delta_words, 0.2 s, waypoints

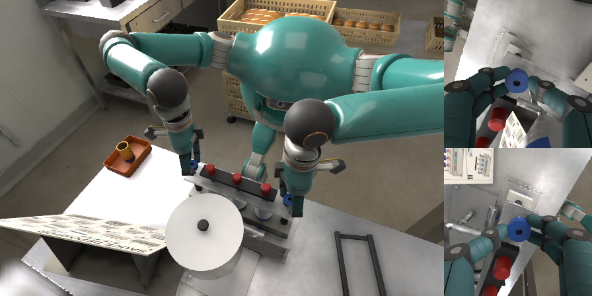R -120 505 366, 1 100 0, 1 0 100, 19, tips 0 -19 145, 12 17 146, -12 17 147. L 106 504 258, 1 100 0, -2 0 -100, 19, tips 0 19 145, 12 -17 146, -12 -17 146. Base. Camera 765, -7 77 63, 100 9 0

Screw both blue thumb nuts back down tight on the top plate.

R down 7 close 15t500522490i500483494m500482493 L down 7 close 15t500479491i500519493m500517493 B500500500
